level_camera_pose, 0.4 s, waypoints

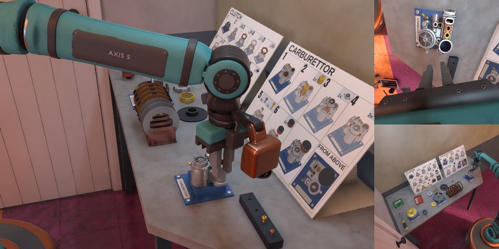R 73 475 630, 0 100 0, 82 0 57, 20. Camera 581, 0 50 87, 100 0 0
R518619408500600500582500557020

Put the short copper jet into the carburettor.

R539628379500600500563500578020
